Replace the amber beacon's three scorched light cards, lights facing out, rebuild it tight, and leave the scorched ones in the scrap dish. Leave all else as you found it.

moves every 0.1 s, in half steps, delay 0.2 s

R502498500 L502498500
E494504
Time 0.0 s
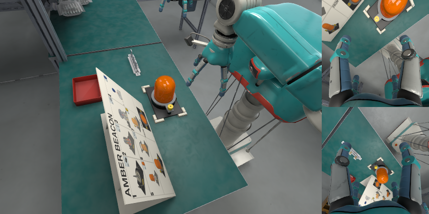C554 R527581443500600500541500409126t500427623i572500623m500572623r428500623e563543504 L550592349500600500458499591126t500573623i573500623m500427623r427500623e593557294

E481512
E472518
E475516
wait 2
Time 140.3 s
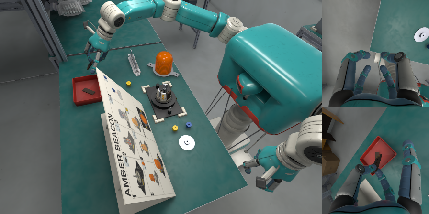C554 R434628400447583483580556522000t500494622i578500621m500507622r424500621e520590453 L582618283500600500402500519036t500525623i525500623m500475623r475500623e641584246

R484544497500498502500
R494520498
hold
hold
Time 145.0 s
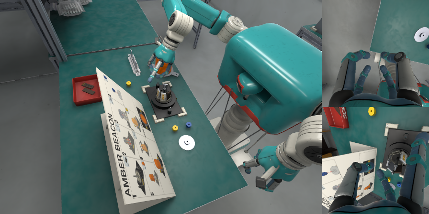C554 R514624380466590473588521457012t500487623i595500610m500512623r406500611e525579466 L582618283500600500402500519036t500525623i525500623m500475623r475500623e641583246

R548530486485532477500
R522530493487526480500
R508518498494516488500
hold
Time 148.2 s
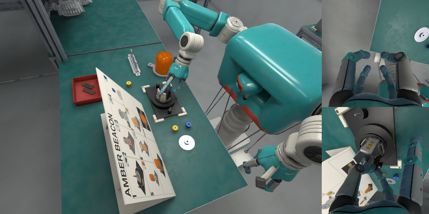C554 R526637376475592471576500435000t500492623i588500616m500505622r415500618e523584462 L582618283500600500402500519036t500525623i525500623m500475623r475500623e641583246

R494412504500496502500i495500503r498500499
R474430511502492506500
R449456520506486510500i494500503
R421482531510478514500
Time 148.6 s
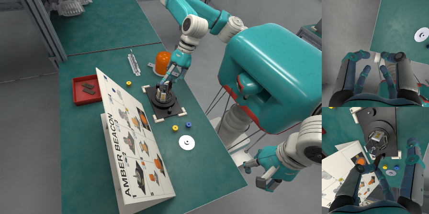C554 R524620377474592470577501436000t500492623i583500618m500505622r417500619e525576464 L582618283500600500402500519036t500525623i525500623m500475623r475500623e641583246

R399494538513472520500
R387500544515470521500i497500501
R383500544517468521500
R381500540517468521500e503510516
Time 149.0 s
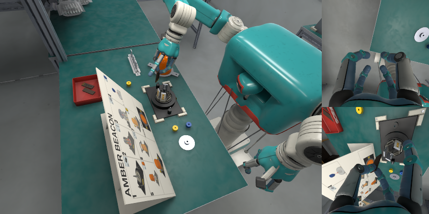C554 R506617384469591473586515451000t500492623i578500621m500505622r415500618e527579470 L582618283500600500402500519036t500525623i525500623m500475623r475500623e641583246

R381500534519466523500
R381498522521464525500
R378500508523464525500
R376502490523462525500
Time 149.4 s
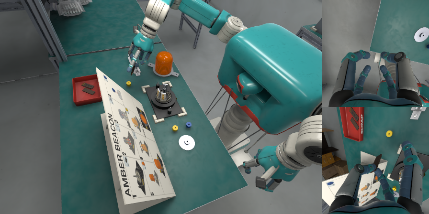C554 R480618392460589476591534476000t500492623i576500621m500505622r415500618e526582471 L582618283500600500402500519036t500525623i525500623m500475623r475500623e641583246

R379504476525462525500
R387520468525464525500
R397538466523470523500
R415562471517478515500
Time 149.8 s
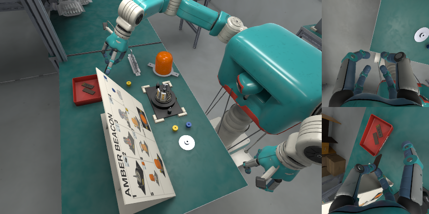C554 R453619390452585480586551508000t500492623i576500621m500505622r415500618e521586456 L582618283500600500402500519036t500525623i525500623m500475623r475500623e641583246

R437574478510486510500
R463564485
R482546489500498504500
R494522494
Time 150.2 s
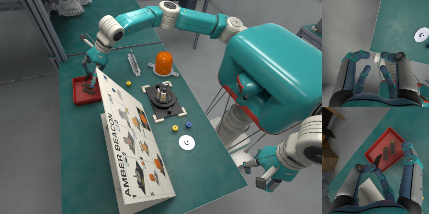C554 R436633385447583482578556526000t500492623i576500621m500505622r415500618e519594442 L582618283500600500402500519036t500525623i525500623m500475623r475500623e641583246

hold
hold
hold
hold
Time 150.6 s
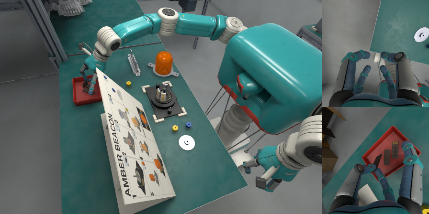C554 R434638384446582482578557526000t500492623i576500621m500505622r415500618e519596441 L582618283500600500402500519036t500525623i525500623m500475623r475500623e641583246

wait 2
R498514496
R492532494500502500500
R490544494t500512493m500487492
R490540494
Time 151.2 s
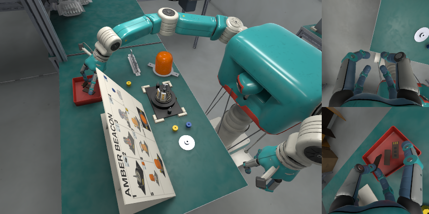C554 R434641384446582482578557526000t500492623i576500621m500505622r415500618e519598439 L582618283500600500402500519036t500525623i525500623m500475623r475500623e641583246

R492532496
R494522496
R498510500
hold
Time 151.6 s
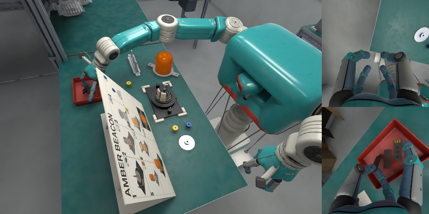C554 R431649383446582482578557526000t500493622i576500621m500506623r415500618e519603435 L582618283500600500402500519036t500525623i525500623m500475623r475500623e641583246

hold
hold
Rt500508496m500489494
Rt500503498m500496498
Rt500499500m500501500
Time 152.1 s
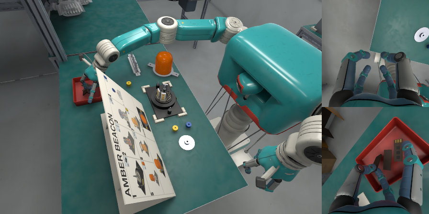C554 R431650383446582482578557526000t500493622i576500621m500506623r415500618e519603435 L582618283500600500402500519036t500525623i525500623m500475623r475500623e641583246

Rt500498500m500502500
Rt500497500m500503500
Rm500503500
hold
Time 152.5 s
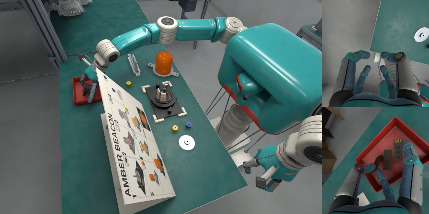C554 R431650383446582482578557526005t500490623i576500621m500509623r415500618e519603435 L582618283500600500402500519036t500525623i525500623m500475623r475500623e641583246

Rt500499500i509500495m500503500r495500496
R504494502t500499500i512500494r492500494
R514478506t500499500i515500491r492500494
R526456509t500499500i512500492r493500494
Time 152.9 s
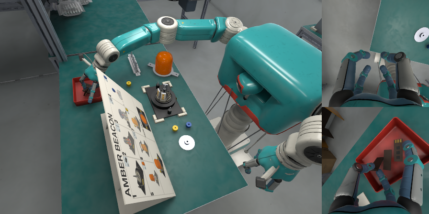C554 R431650383446582482578557526010t500489623i582500618m500512623r412500615e519603435 L582618283500600500402500519036t500525623i525500623m500475623r475500623e641583246

R543432517i508500493r495500496
R555418520i505500496
R555422526500500498500i503500497e508448566
R551440532500498494500e508460560
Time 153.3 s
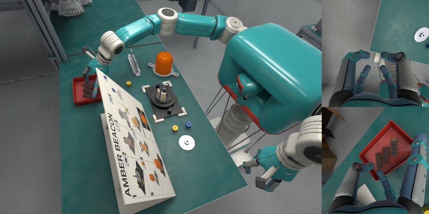C554 R439638385445582482578558526011t500488623i594500610m500512623r406500611e519595447 L582618283500600500402500519036t500525623i525500623m500475623r475500623e641583246

R548466556498498486500e512474568
R547486580495496478500
R552494602493494472500r499500499
R556494612491494468500
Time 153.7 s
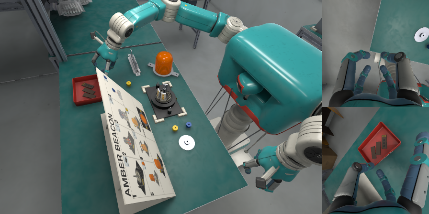C554 R450630397453586480582551526011t500488623i596500609m500512623r405500610e522589463 L582618283501600500402501519036t500525623i525500623m500475623r475500623e641584246

R560496618493494466500
R560498618493494466500r498500498
R558498616493492466500r498500498
R558502614491492466500
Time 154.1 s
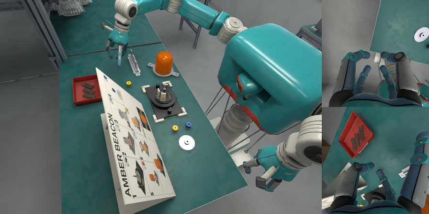C554 R463629421475593473591532527011t500488623i596500608m500512623r405500610e530588483 L582618283500600500402500519036t500525623i525500623m500475623r475500623e641584246

R550514600491494464500
R541526583491494464500
R526536551491494468500
R511536526493494474500
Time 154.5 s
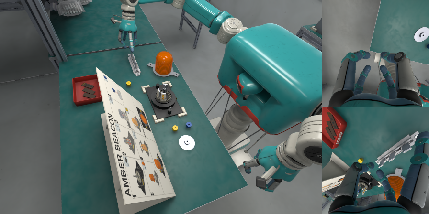C554 R474633442500594466595511530011t500488623i596500608m500512623r405500610e538589495 L582618283500600500402500519036t500525623i525500623m500475623r475500623e641584246

R504522508497496484500
R502506502
R502498502
hold
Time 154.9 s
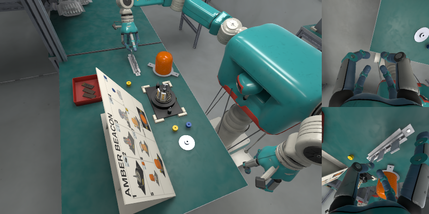C554 R476638445513592463595500532011t500488623i596500608m500512623r405500610e536591493 L582618283500600500402500519036t500525623i525500623m500475623r475500623e641584246

hold
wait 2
R502514502
R504532504
R504540506
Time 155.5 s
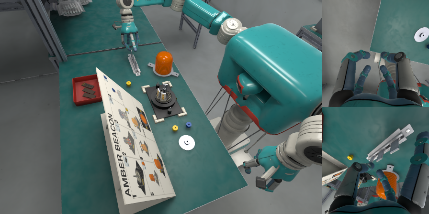C554 R476638445512592463595500532011t500488623i596500608m500512623r405500610e536592493 L582618283500600500402500519036t500525623i525500623m500475623r475500623e641584246

R504534506
R502526502
R502520502
R502510500
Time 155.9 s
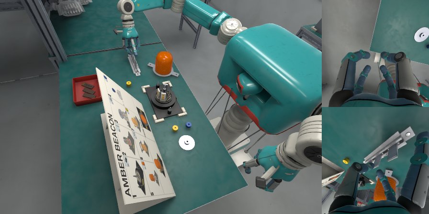C554 R476647446513592463595500532011t500488623i596500608m500512623r405500610e536594495 L582618283500600500402500519036t500525623i525500623m500475623r475500623e641584246

hold
hold
hold
Rt500504500m500495500
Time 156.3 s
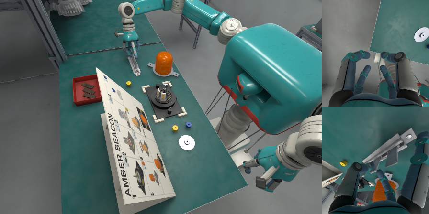C554 R476649446513592463595500532011t500488623i596500608m500512623r405500610e536595495 L582618283500600500402500519036t500525623i525500623m500475623r475500623e641584246

hold
Rt500504500m500495500
Rt500504501m500494500
Rt500504500
Rt500502498m500495497r499500499
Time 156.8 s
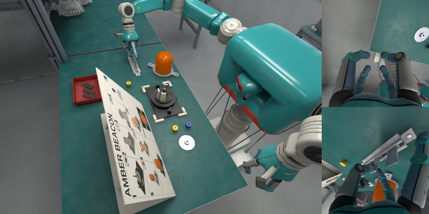C554 R476649446512592463595500532003t500492623i596500608m500508624r405500610e536595495 L582618283500600500402500519036t500525623i525500623m500475623r475500623e641584246

Rt500506495i498500502m500489492r501500500
R500498500t500510493i496500504m500483488r504500503
R500490500t500511493i495500504m500485490r505500504
R502476500i495500504r505500503
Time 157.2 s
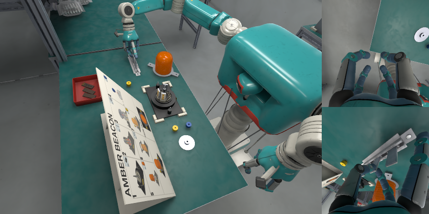C554 R476649446513592463595500532000t500492623i595500610m500506623r409500613e536595495 L582618283500600500402500519036t500525623i525500623m500475623r475500623e641584246

R502458502i495500504r503500502
R502444502i495500504e500476496
R502424500i494500504
R502400500
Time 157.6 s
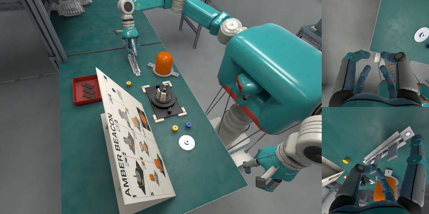C554 R476642447513592463595500532000t500493622i589500614m500506623r417500619e537592494 L582618283500600500402500519036t500525623i525500623m500475623r475500623e641583246

R506396494500504500500i495500503r498500499
R515406481500508500500i494500503
R531428463500516500500
R548452440500526500500i495500503
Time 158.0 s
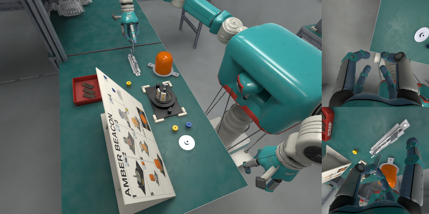C554 R477621444511592463596500529000t500493622i583500618m500506623r417500619e537586493 L582618283500600500402500519036t500525623i525500623m500475623r475500623e641583246

R561474422500534500500i495500502
R569490410500538500500
R573496401500542500500
R573498401500544500500
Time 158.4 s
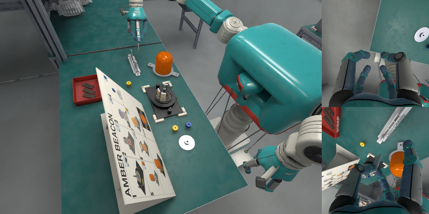C554 R489615428502592462600500507000t500493622i576500621m500506623r415500618e541582496 L582618283500600500402500519036t500525623i525500623m500475623r475500623e641583246

R575498401498544500500e491484482
R575498401498544500500e481482467
R575498401500544498500e468484451
R573498401500544498500e462480433
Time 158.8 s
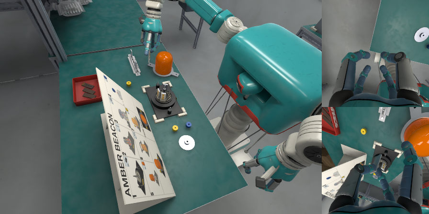C554 R504615407489592463597501475000t500493622i575500621m500506623r415500618e539579492 L582618283500600500402500519036t500525623i525500623m500475623r475500623e641583246

R573496401498542500500
R571496405498542500500
R559506420498536500500
R546522440498528500500
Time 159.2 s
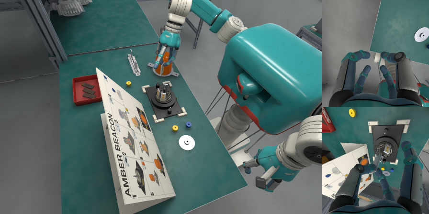C554 R519615386479592467585500447000t500493622i575500621m500506623r415500618e530574475 L582618283500600500402500519036t500525623i525500623m500475623r475500623e641584246

R529532463498518500500
R513538482
R506530494
R502512500500502500500
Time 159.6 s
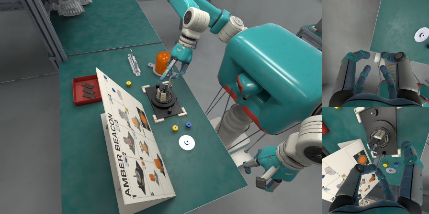C554 R526622376474592470576500435000t500493622i575500621m500506623r415500618e526574463 L582618283500600500402500519036t500525623i525500623m500475623r475500623e641584246

R502500502
hold
hold
hold
hold
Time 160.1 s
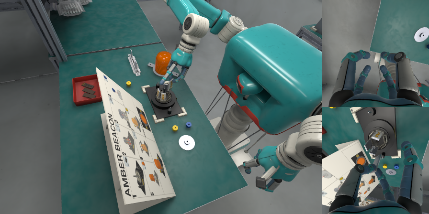C554 R526624376474592470576500435000t500493622i575500621m500506623r415500618e526575463 L582618283500600500402500519036t500525623i525500623m500475623r475500623e641584246

hold
R502518500500498500500
R502538502
R502550502500498500500e494516498
R502548500
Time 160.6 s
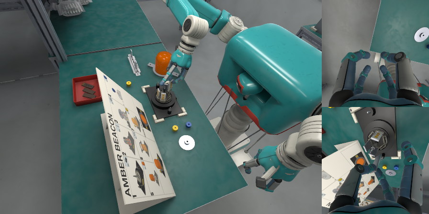C554 R526628376475592470576500435000t500493622i575500621m500506623r415500618e525577463 L582618283500600500402500519036t500525623i525500623m500475623r475500623e641584246

R502540500
R502528502
R502514502
hold
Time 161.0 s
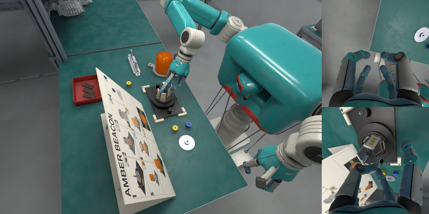C554 R526637376475592470577500436000t500493622i575500621m500506623r415500618e524580463 L582618283500600500402500519036t500525623i525500623m500475623r475500623e641583246

hold
hold
R500498500
R500504500
R502508500
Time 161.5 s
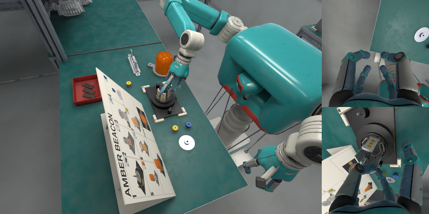C554 R526638376475592470577500436000t500493622i575500621m500506623r415500618e524581463 L582618283500600500402500519036t500525623i525500623m500475623r475500623e641583246

R502510500
R502510502
R502508502
R500508500
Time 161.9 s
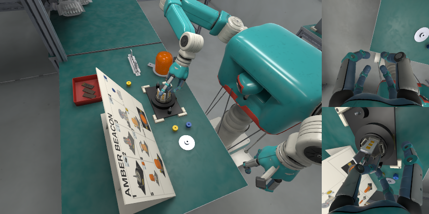C554 R526641376475592470577500436000t500493622i575500621m500506623r415500618e523582462 L582618283500600500402500519036t500525623i525500623m500475623r475500623e641583246

R500508500
R502506500
R502502502
R502496502
